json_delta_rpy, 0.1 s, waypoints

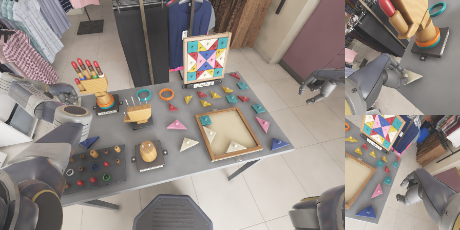R 481 -459 222, 0 0 -100, 99 17 0, 14, tips 15 26 125, 16 67 126, 6 44 74, -10 40 66, -21 40 59. L 569 509 45, 0 0 -100, -91 41 0, 2, tips 15 -33 125, 16 -56 126, 7 -44 64, -9 -41 57, -21 -41 52. Base. Head 2 55. Camera 106 3 618, 57 2 -82, 3 -100 0

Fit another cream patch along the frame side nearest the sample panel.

{"right": {"position": {"x": -0.5, "y": -0.3, "z": 0.1}, "rotation": {"roll": 0.1, "pitch": 0.0, "yaw": 0.0}, "thumb": {"thumb_x": 0.0, "thumb_y": -0.4, "thumb_z": 0.1}, "index": {"index_x": -0.2, "index_y": -0.8, "index_z": 0.0}, "middle": {"middle_x": 0.0, "middle_y": 0.1, "middle_z": 0.2}, "ring": {"ring_x": -0.1, "ring_y": 0.0, "ring_z": -0.5}, "little": {"little_x": 0.3, "little_y": 0.0, "little_z": 0.0}}, "left": {"position": {"x": -21.6, "y": -8.6, "z": 35.3}, "rotation": {"roll": 0.0, "pitch": 0.1, "yaw": 5.5}, "grip": 0.00, "thumb": {"thumb_x": 1.1, "thumb_y": -14.2, "thumb_z": -4.4}, "index": {"index_x": 2.0, "index_y": 11.6, "index_z": -4.0}, "middle": {"middle_x": 0.0, "middle_y": -1.0, "middle_z": -1.8}, "ring": {"ring_x": -1.0, "ring_y": -0.9, "ring_z": -0.9}, "little": {"little_x": 0.5, "little_y": 0.5, "little_z": 0.2}}, "base": {"forward": -0.1, "left": 0.0, "turn_left": 0.0}}
